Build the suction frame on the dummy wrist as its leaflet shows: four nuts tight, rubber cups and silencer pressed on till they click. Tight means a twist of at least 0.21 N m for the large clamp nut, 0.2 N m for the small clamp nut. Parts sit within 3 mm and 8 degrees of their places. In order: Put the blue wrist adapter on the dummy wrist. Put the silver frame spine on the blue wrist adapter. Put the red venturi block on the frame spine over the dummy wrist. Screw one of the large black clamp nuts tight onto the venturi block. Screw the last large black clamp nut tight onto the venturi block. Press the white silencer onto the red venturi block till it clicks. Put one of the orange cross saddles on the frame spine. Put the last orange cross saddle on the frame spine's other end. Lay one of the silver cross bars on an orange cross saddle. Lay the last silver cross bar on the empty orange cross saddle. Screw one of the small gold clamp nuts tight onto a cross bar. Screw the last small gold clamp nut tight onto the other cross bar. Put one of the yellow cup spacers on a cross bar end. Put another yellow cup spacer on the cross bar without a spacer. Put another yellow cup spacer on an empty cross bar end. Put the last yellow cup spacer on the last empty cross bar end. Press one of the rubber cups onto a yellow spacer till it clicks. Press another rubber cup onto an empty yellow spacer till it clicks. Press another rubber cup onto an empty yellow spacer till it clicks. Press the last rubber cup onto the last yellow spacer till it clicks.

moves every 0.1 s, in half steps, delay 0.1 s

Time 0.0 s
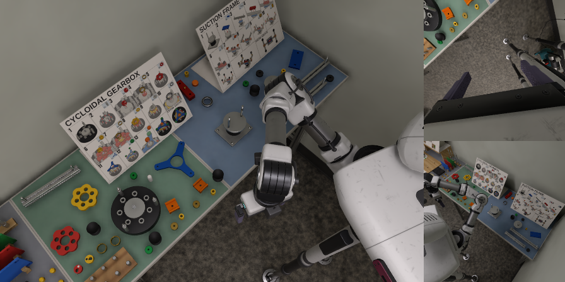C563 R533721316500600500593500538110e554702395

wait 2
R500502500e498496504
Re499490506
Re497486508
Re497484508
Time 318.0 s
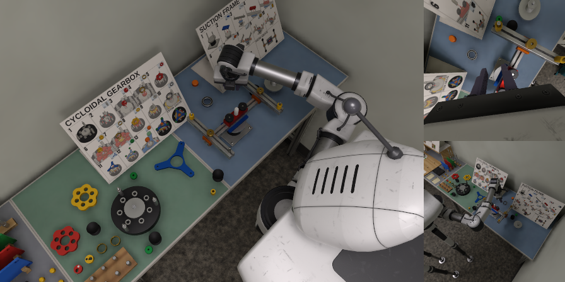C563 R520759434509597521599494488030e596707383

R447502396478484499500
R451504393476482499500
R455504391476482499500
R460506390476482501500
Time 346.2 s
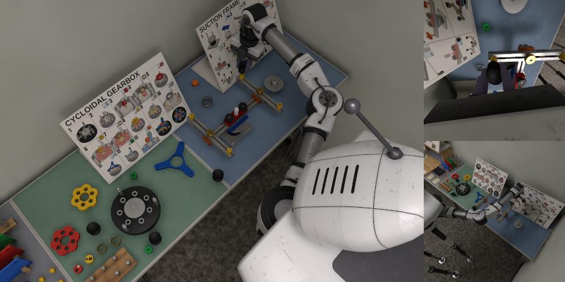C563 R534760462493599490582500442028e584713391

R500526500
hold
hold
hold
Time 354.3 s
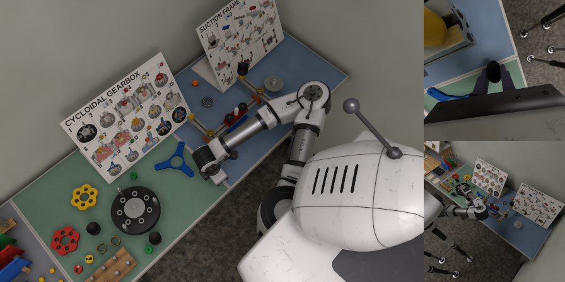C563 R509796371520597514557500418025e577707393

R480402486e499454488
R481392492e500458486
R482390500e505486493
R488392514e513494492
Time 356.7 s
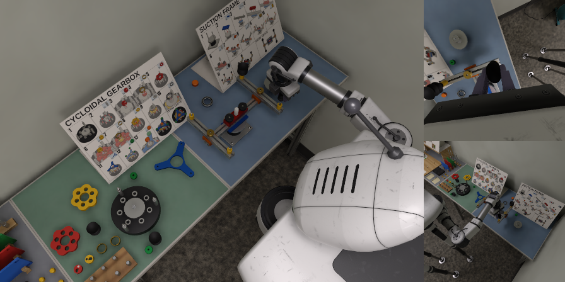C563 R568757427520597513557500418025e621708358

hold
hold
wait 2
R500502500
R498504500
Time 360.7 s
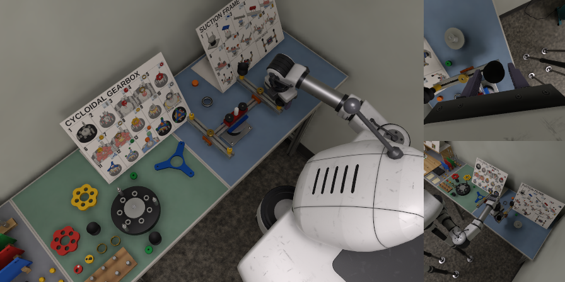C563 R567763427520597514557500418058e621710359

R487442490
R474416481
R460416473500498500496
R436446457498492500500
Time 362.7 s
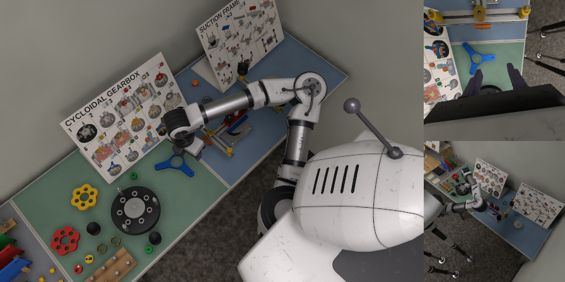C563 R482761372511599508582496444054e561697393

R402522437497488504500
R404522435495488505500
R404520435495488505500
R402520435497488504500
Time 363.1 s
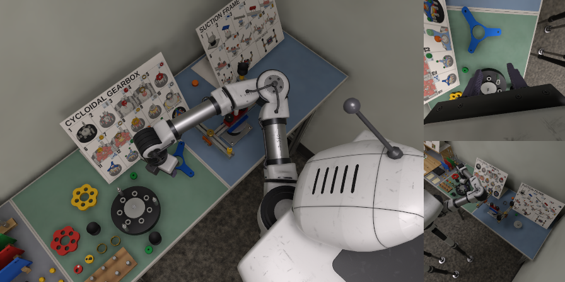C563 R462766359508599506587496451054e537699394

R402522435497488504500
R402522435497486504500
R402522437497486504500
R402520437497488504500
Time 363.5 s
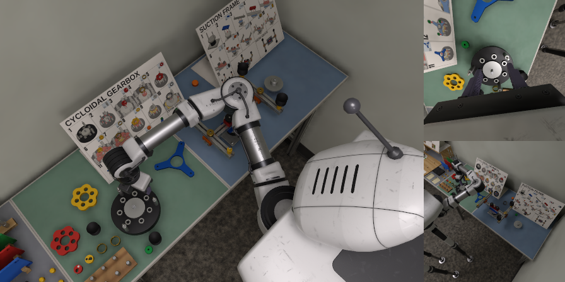C563 R438771344505600504592497460054e514703389

R402520437497488504500
R402520437497488506500
R402522437495488507500
R404526439497488506500
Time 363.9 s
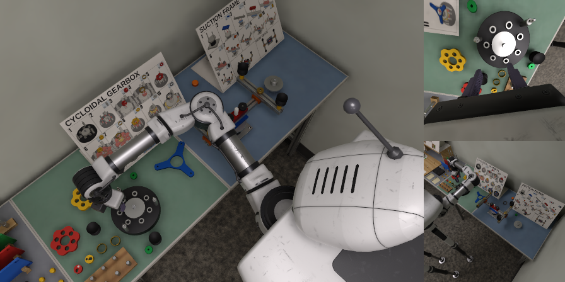C563 R418775331502600501595498468054e495709380

R413534444497488504500
R434548458497492504500
R459560475498496504500
R481562490
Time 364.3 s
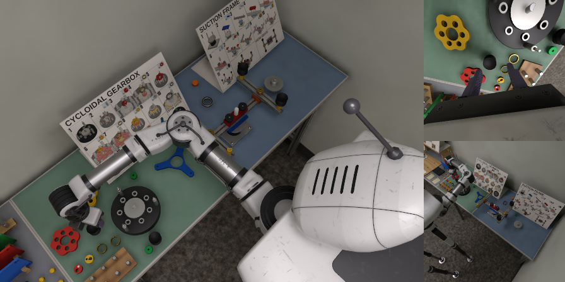C563 R407784323501600500596499473054e482716370

R492554497500498502500
R498534500
hold
hold
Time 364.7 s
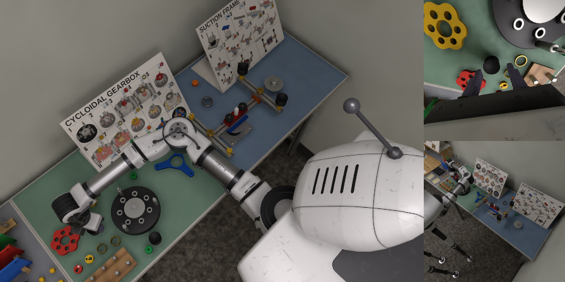C563 R405792323500600500597500474054e481720370

hold
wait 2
R494506503
R489512505
R491526505
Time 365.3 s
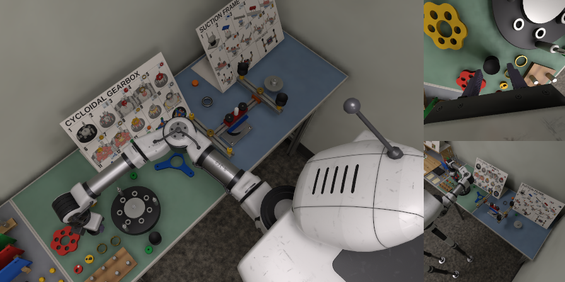C563 R404793323500600500596500474054e481721369

R494536503
R498542500
R500538500
R500522500
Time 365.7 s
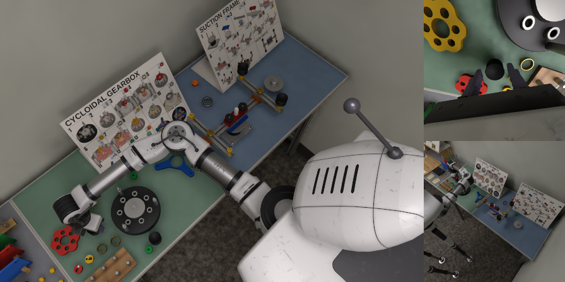C563 R404800324500600500597500474054e480725369

R500508500
hold
R500500500500500500460
R500500500500500500460
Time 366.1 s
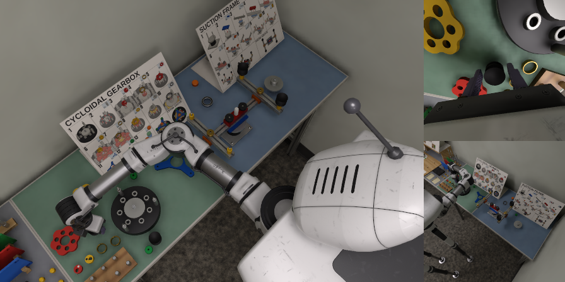C563 R404802324500600500596500474054e480725369

R500500500500500500460
R500500500500500500460
R500500500500500500490
R500500500498500500490
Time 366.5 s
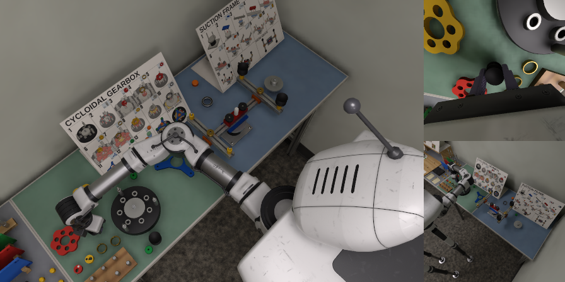C563 R404802324500600500596500474030e480725369

R500500500498500500490
R500500500500500500490
R500498500500500500490
R500498500500500500490
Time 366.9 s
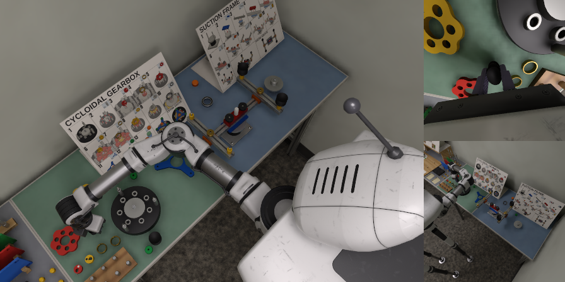C563 R404802324500600500597500474025e480725369

R500500500
hold
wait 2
R500472500
R500444500
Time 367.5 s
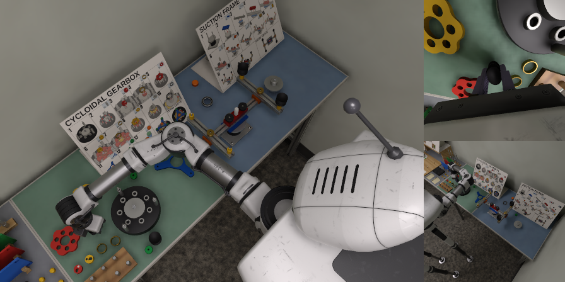C563 R404802324500600500596500474025e480724369

R502414502
R505400505
R512394515
R523398525
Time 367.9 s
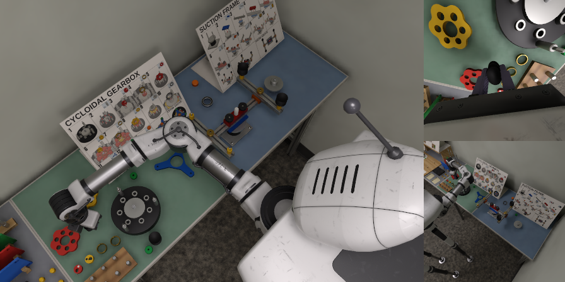C563 R404783324499600500597501474025e483714370

R540412544
R554430560
R563452573
R568468578
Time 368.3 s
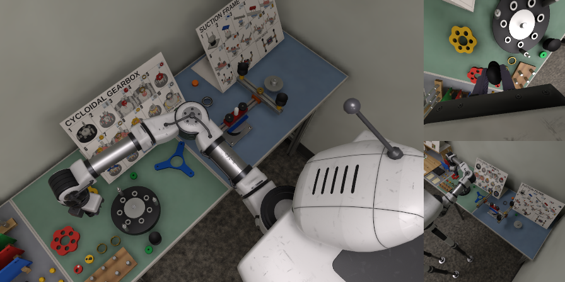C563 R413766334499600500597501474025e495706379

R572480582
R575484584502500498500
R573486584
R572488582
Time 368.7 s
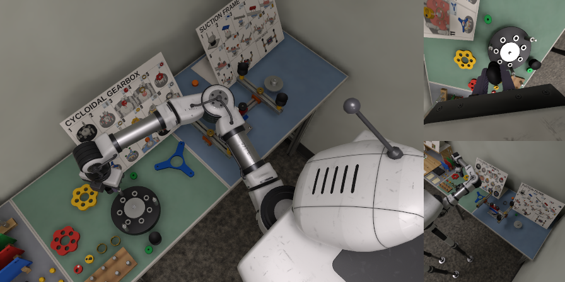C563 R428762351499600500597501474025e513703389

R572488582
R575486584
R573486584
R573486584
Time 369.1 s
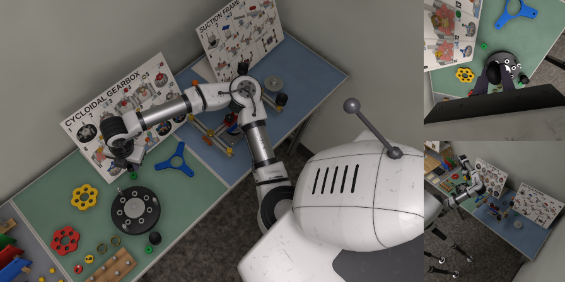C563 R444759368500600500597500474025e532703395

R572486582
R572486582
R573486584
R573486584
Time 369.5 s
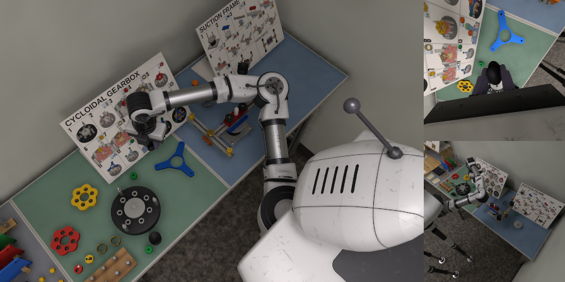C563 R459756385500600500597500474025e550704396

R573486584
R573486584
R573486584
R570488580
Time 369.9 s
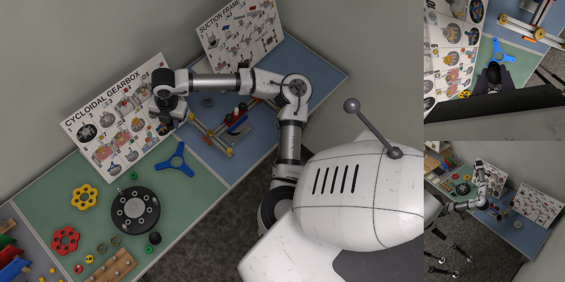C563 R476753405500600500597500474025e565705395

R563498571
R549510557
R528528535
R512536515
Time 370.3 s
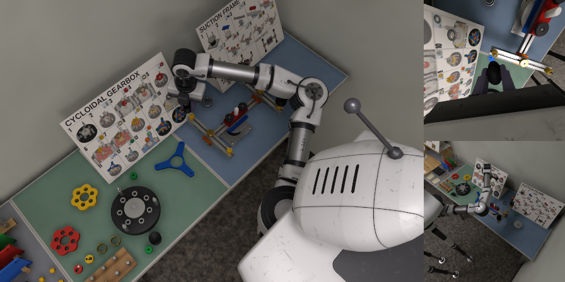C563 R487755417500600500597500474025e573707394

R502528502
hold
hold
hold
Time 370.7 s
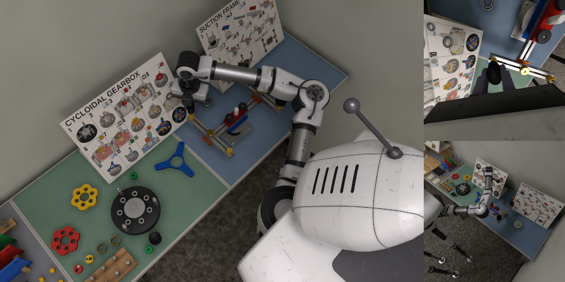C563 R487758417500600500597500474025e573709394

R500500500
hold
R498502500
R496502502500500502500
R498504502
R500506500
R500510500
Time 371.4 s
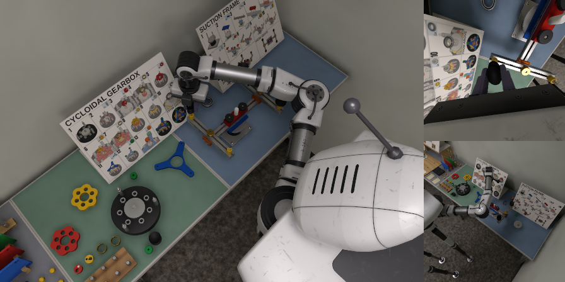C563 R487759417499600500597501474025e574710394

R500512500
R500514500
R500514498
R500520500
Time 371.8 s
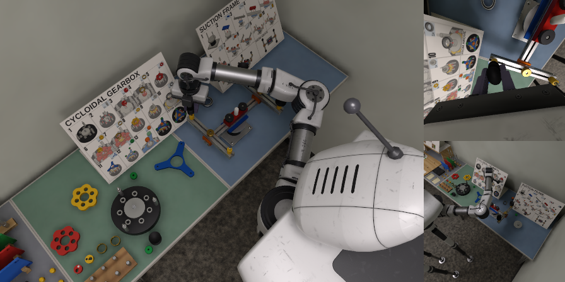C563 R487760417499600501596501474026e574710394

R500524500
R500526500498500498490
R500522500498500498490
R500510500500500500490
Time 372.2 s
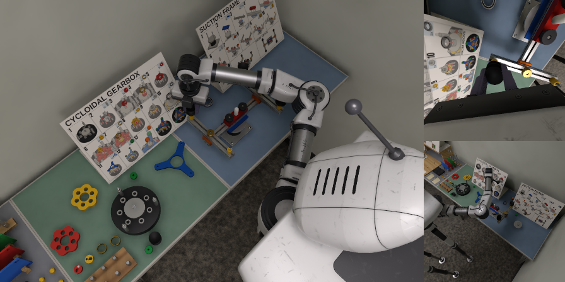C563 R487763417499600500597501474032e574711394

R500506500500500500490
R500506500498500500490
R500506500500500500490
R500506500500500502490
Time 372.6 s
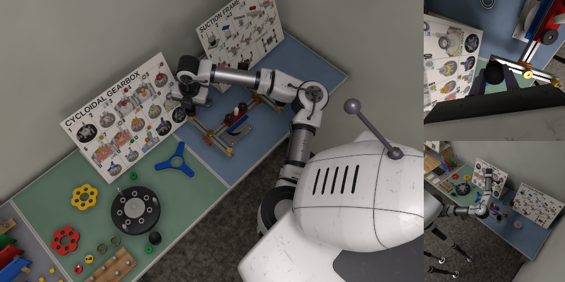C563 R487763417500600501596500474036e574711394

hold
hold
R500512500
R500516500
R500522500
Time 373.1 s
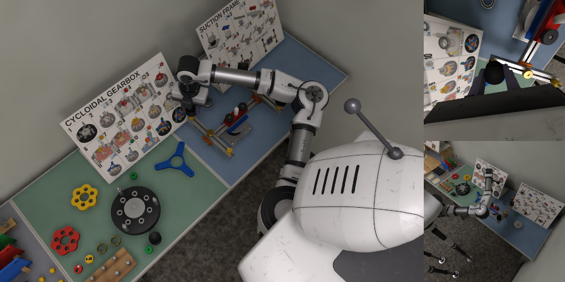C563 R487763417500600501596500474037e573711395

R500526500
hold
R500528500
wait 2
R500516500
R500506500
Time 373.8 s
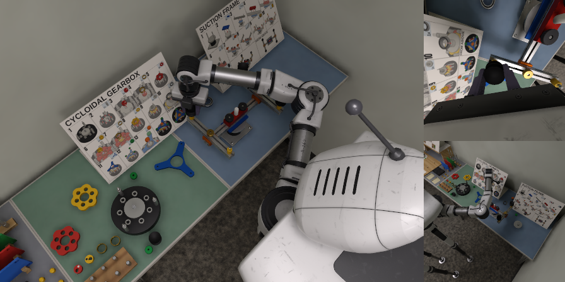C563 R487763417500600501596501474037e573711395

R500498500
R500494500
R500492500
hold
hold
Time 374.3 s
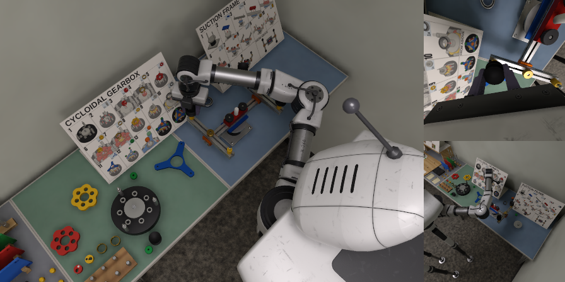C563 R487763417500600501597501474037e574711394

R500496500498500500517
R500500500498500500521
hold
hold
hold
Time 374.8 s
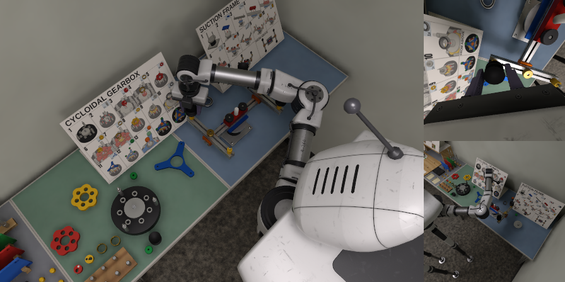C563 R487763417500600500596500474058e574711394

R500502500
hold
hold
R500474500
R500446498
